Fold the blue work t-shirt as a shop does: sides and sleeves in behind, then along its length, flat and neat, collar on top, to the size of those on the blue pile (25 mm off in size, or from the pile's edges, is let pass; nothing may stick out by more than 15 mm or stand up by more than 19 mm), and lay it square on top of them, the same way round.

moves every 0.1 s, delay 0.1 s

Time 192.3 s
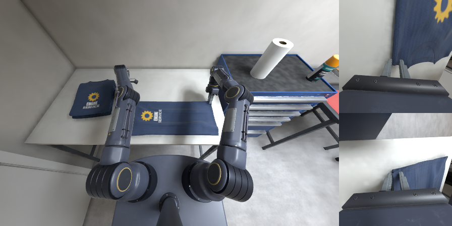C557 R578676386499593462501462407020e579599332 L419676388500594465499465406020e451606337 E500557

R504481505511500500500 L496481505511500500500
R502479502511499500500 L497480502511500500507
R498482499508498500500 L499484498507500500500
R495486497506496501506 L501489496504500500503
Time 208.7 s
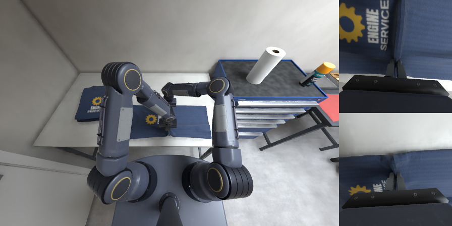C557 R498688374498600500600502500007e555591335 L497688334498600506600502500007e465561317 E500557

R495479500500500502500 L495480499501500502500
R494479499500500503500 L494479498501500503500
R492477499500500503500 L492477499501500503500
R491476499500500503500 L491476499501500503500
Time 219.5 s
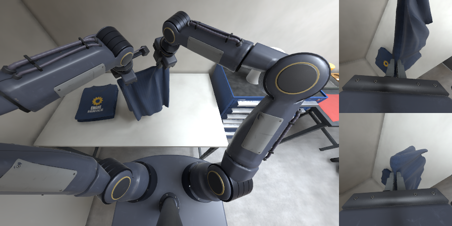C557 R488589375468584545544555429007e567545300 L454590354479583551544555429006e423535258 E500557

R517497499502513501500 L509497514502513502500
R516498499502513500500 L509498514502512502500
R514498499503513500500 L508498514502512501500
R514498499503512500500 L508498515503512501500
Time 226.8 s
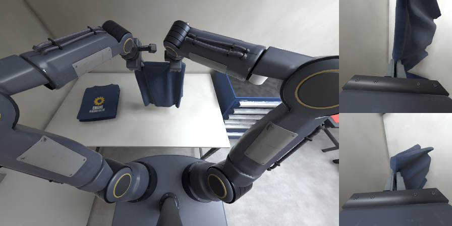C557 R506588376500577564496564423007e565538288 L466588378506577564496564423006e426535271 E500557

B511548522
B513555525
B514561527
B514567530
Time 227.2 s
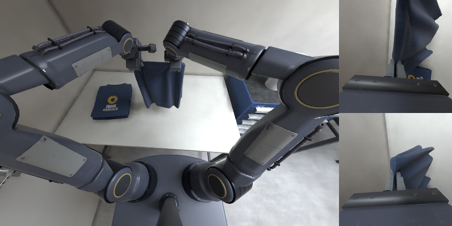C557 R506588376500577564496564423007e566538287 L466588378506577564496564423006e427535271 E500557

B514569532
B515569532
L500499498 B515568531
B515567531
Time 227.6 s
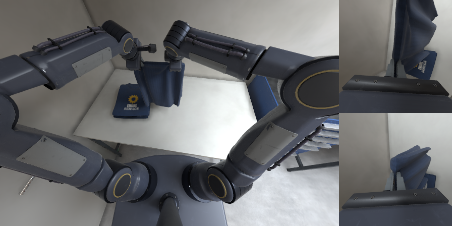C557 R507588376500577564496564423007e566538287 L466588378507577564496564423006e428535271 E500557

B514563529
B513558527
B511552524
B509542519
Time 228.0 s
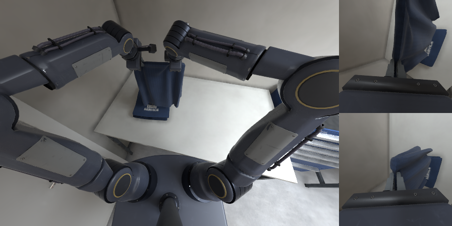C557 R507588376500577564496564423007e566538287 L466588378507577564496564423006e427535270 E500557

B508534515
B506524511
B504515507
hold
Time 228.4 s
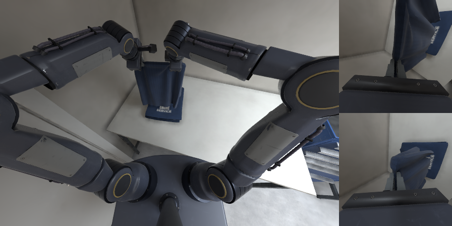C557 R507588376500577564496564423007e567538287 L467588378507577564496564423006e428535271 E500557

hold
hold
hold
hold
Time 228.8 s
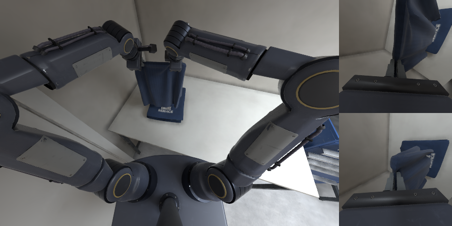C557 R507588376500577564496564423007e566538287 L466588378507577564495564423006e427535271 E500557

hold
hold
hold
hold
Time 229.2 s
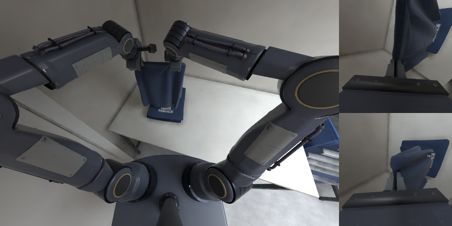C557 R507588376500577564496564423007e566538287 L466588378507577564496564423006e427535271 E500557

hold
hold
hold
hold
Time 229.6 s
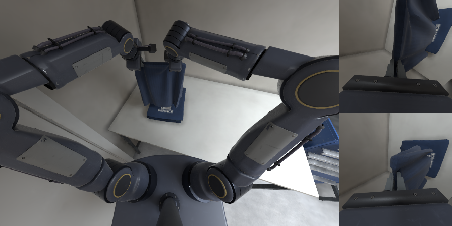C557 R507588376500577564496564423007e566538287 L466588378507577564496564423006e427535271 E500557

hold
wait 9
R501499502501500500500 L501499502501500500500
R502499506 L502499506
R503499509502500499500 L503499509502501500500
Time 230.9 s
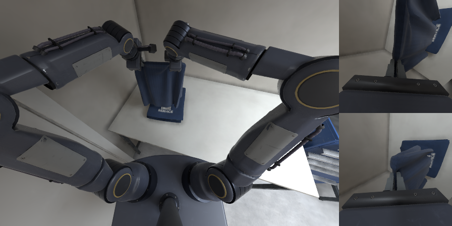C557 R507588377500576564496564424007e566538287 L466588379507576564496564424006e427535271 E500557

R503499510503500499500 L503499510503501500500
R503499510503500499500 L503498511503500501500
R504499512503501500500 L503498513503500501500
R504499514504501499500 L504498515504501500500
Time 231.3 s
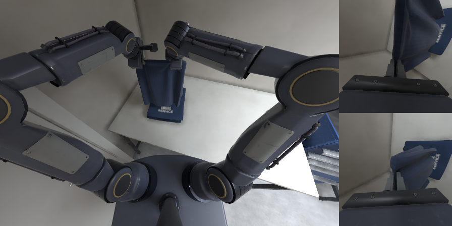C557 R508588381501575567497567426007e565539289 L467588383507575566495567426006e429536274 E500557

R504498515504500499500 L504499516504501500500
R504498516504500499500 L505499516504501500500
R506499517505500499500 L506498518505501501500
R505499519505500499500 L505498520505501501500
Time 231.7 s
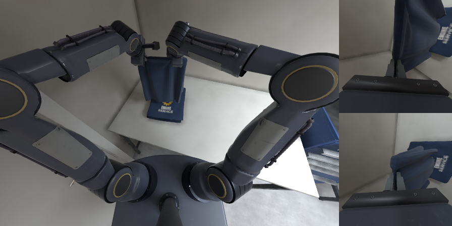C557 R509588388502571570497570429007e564540292 L469588390507571570494570429006e430536279 E500557

R505498520505501499500 L505498520505501500500
R505499520505501499500 L505499521505501500500
R505499521505500499500 L506499522506502500500
R507498522506500498500 L507499523506502501500
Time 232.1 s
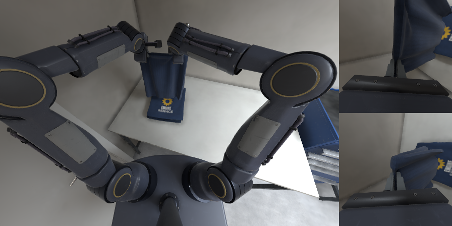C557 R511588396504566575498575434007e562542295 L471588399508567574492574434006e433538285 E500557

R507499523506501498500 L506498523506501501500
R506499523506501499500 L506498524506501501500
R506499523506500499500 L506498525506501500500
R507498524506500499500 L506499525506501500500
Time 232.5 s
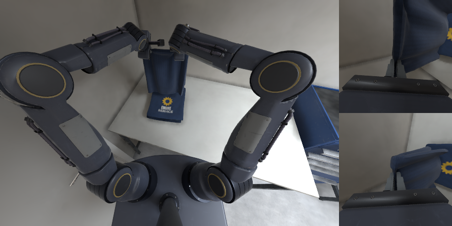C557 R514588406506560579499580439007e560544300 L474588409509561579490579440006e436541292 E500557

R507499524506501498500 L506499525506502501500
R507499524506500497500 L507499525507502501500
R506499524506500497500 L506499525507501501500
R506499524506500497500 L506499525507501502500
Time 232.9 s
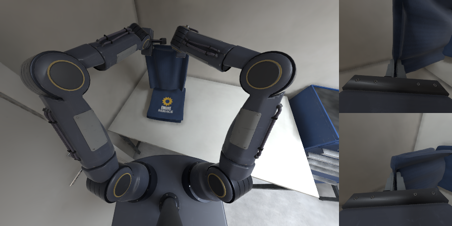C557 R517588417508554584501584446007e558547304 L476588421510554583488584447006e440545300 E500557

R505500523507499497500 L506499525507501502500
R505501524507499497500 L506500525507501502500
R505500523506499497500 L506500523507501502500
R505500522506500497500 L505501523507501502500
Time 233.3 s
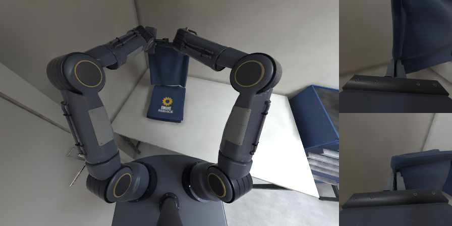C557 R519588428509546588505588453007e555551310 L479588432510547588485588455006e445549307 E500557

R505501521506500497500 L505501522507501502500
R504501521505499497500e496516516 L504501522506501501500
R504501520505499497500 L504501521506502501500
R505501519505500497500 L503501520506501502500
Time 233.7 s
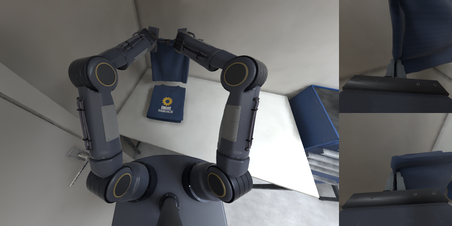C557 R521589437510539591509591460006e552557315 L481589442510539591482591463006e449556314 E500557

R503501517505500497500 L503501518506501502500
R503501517505499497500 L504501517505501501500
R503501516505499498500 L503502516505501501500
R504501514504500498500 L503501515505501501500
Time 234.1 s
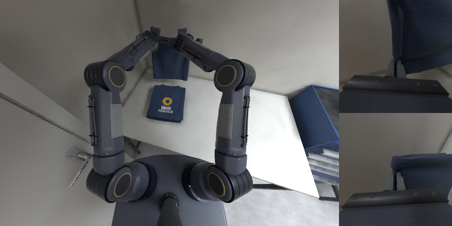C557 R522590446511533594513593466006e550562320 L482590450511533594480593470006e452563320 E500557

R503501512504500498500 L503500514504501501500
R502500511504500498500 L502500512504500501500
R502500510503500498500 L501501510503500501500
R502500508503500499500 L502500508503501501500
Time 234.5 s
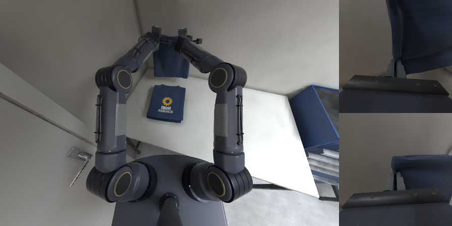C557 R523591452512527595515594471006e548567323 L483591457512528595478594475006e454570325 E500557

R502500506503499499500 L501500507503500501500
R501500503
L501499499501500500500
hold
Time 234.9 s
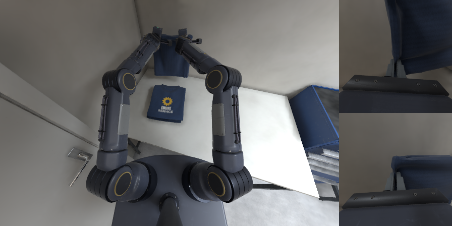C557 R524592455512524596517595474006e547570325 L484592460512525596477595478006e455575328 E500557

hold
R500499499
hold
hold
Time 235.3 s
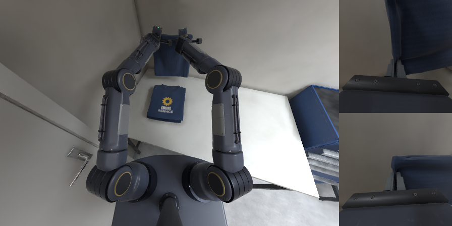C557 R524591455512524596517595474006e546570325 L484591460512525596477595478006e455575328 E500557

L499499497
hold
hold
hold
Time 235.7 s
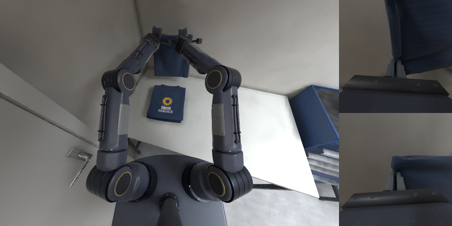C557 R524591455512524596517595474006e546570325 L483591460512525596477595478006e455574327 E500557

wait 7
R500499498
R500500498500500500500 L500500498
R500502498500500501500 L501502498500500499500
R500504498500500502500 L501504497
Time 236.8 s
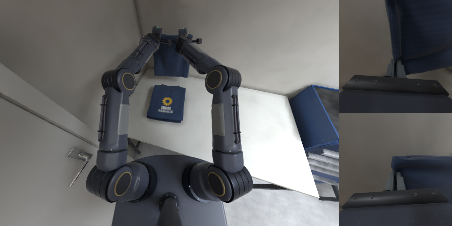C557 R524592455512525596517595474006e546570325 L483591460512525596477595478006e455574327 E500557

R501506497500500502500 L500506497500500498500
R501506497500500502500 L500506497500500498500
R501507497500500502500 L500507497499500497500
R500507498500500503500 L501507497499500497500
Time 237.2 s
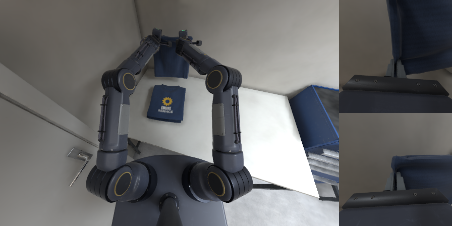C557 R524594455511525596514595473006e547570325 L484594460512525596480595478006e455574327 E500557

R500507498500500503500 L500508497
R500507497500500502500 L501507497500500498500
R501506497500500502500 L501506497500500498500
R500504497 L501504497500500498500
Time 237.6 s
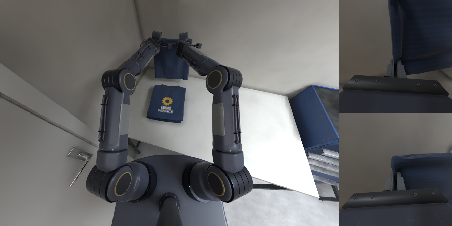C557 R524598455510526596511596473006e547570326 L484598459513526596483596476006e455574327 E500557

R500503498501500501500 L500503497
R500501498501500501500 L500502497500500499500
hold
L500499498
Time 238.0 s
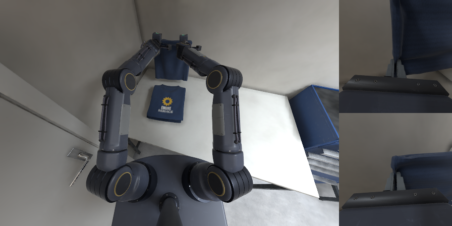C557 R524599454510526596509596473006e547570326 L484599459514526596485596476006e456574327 E500557

hold
hold
hold
R499499498
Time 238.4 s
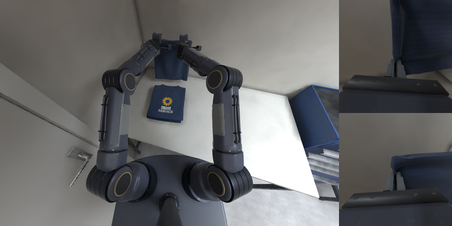C557 R524599454510526596509596473006e547570325 L484599459514526595485596476006e456574327 E500557

hold
R499499498
hold
hold
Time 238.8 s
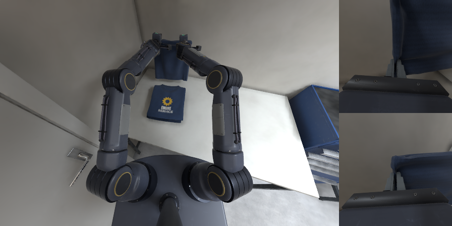C557 R524599454510526596509596473006e547570325 L484599459514526595485596476006e456574327 E500557

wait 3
R499502497500500500500 L500502496500500500500
R499505495 L499505494499500500500
R499507493499501501500 L500507493
R500507492 L499508492499500499500
R499509491499500501500 L500509491499500499500
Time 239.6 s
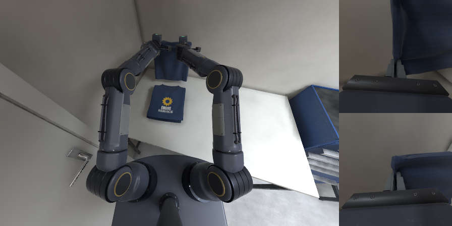C557 R524601453510527596508596472006e547570325 L484601458514527595485596475006e456573326 E500557

R499509490498500500500 L499509490499500500500
R499510490498500501500 L499510489498500500500
R499510489498500501500 L499510488
R499511488 L498511488498499500500
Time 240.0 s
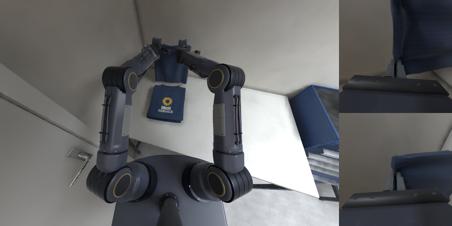C557 R523606450510530595507595470006e547568324 L483606455514530595486595472006e459569324 E500557

R498511487498501501500e504499499 L499511486498499500500
R498512485 L498512485498500500500
R498511484498500500500 L498512484498500500500
R498511483498500500500 L498512483497500500500
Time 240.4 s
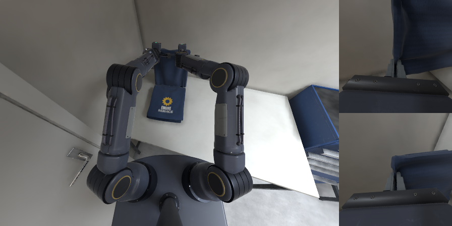C557 R522611445510532594505594467006e549566323 L483611450514532594486594470006e465566321 E500557

R498512482497500501500 L498512481497499500500
R498513480497500500500 L497513480497499501500
R498513480497500500500 L498513479498500501500
R497514480497501500500 L497513479498500500500
